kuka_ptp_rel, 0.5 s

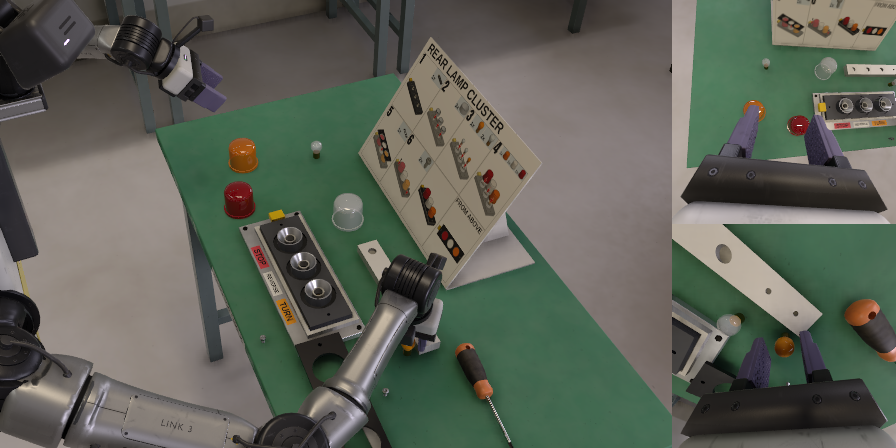R joints 63 31 -59 76 -114 87 -11, 648 -207 871, 14 15 -98, 74 -68 0, 38. L joints 59 73 -46 129 -117 70 41, 497 329 1062, 70 -16 -69, -22 -97 0, 58. Torso joints 279. Base. Camera 169 -932 1979, 30 65 -70, 91 -41 1

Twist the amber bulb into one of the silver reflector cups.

R: PTP_REL {A1 -0.81, A2 -0.29, A3 -0.37, A4 -0.74, A5 -0.49, A6 -1.21, A7 -0.38}
